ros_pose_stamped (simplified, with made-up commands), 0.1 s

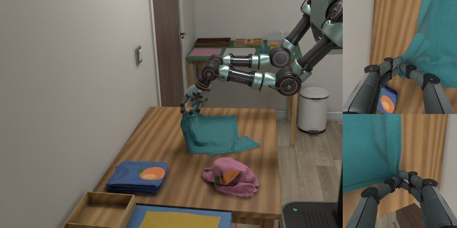R 678 -152 97, 45 13 -89, 89 -6 44, 0, tips 0 -7 146, 12 6 147, -12 6 147. L 697 153 169, 49 -13 -86, -87 -8 -48, 0, tips 0 8 145, 12 -3 147, -12 -5 147. Base. Camera 507 1756 861, 15 -91 -39, -99 -13 -7
right_pose: {position: {x: 0.6783, y: -0.1516, z: 0.0968}, orientation: {x: 0.696, y: 0.677, z: 0.210, w: 0.114}}
right_gripper: {position: 0.0000}
right_thumb: {thumb_x: 0.0000, thumb_y: -0.0068, thumb_z: 0.1457}
right_index: {index_x: 0.0115, index_y: 0.0062, index_z: 0.1467}
right_middle: {middle_x: -0.0115, middle_y: 0.0065, middle_z: 0.1470}
left_pose: {position: {x: 0.6965, y: 0.1527, z: 0.1693}, orientation: {x: -0.697, y: 0.668, z: -0.229, w: 0.124}}
left_gripper: {position: 0.0000}
left_thumb: {thumb_x: 0.0000, thumb_y: 0.0080, thumb_z: 0.1452}
left_index: {index_x: 0.0115, index_y: -0.0034, index_z: 0.1468}
left_middle: {middle_x: -0.0115, middle_y: -0.0050, middle_z: 0.1468}
base: {forward: 0.0000, left: 0.0000, turn_left: 0.000}

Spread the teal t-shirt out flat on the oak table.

right_pose: {position: {x: 0.6880, y: -0.1521, z: 0.0792}, orientation: {x: 0.696, y: 0.675, z: 0.213, w: 0.120}}
right_gripper: {position: 0.0003}
right_thumb: {thumb_x: 0.0000, thumb_y: 0.0176, thumb_z: 0.1318}
right_index: {index_x: 0.0115, index_y: -0.0129, index_z: 0.1370}
right_middle: {middle_x: -0.0115, middle_y: -0.0124, middle_z: 0.1370}
left_pose: {position: {x: 0.7024, y: 0.1526, z: 0.1490}, orientation: {x: -0.698, y: 0.670, z: -0.224, w: 0.122}}
left_thumb: {thumb_x: 0.0000, thumb_y: -0.0149, thumb_z: 0.1320}
left_index: {index_x: 0.0115, index_y: 0.0156, index_z: 0.1363}
left_middle: {middle_x: -0.0115, middle_y: 0.0136, middle_z: 0.1372}
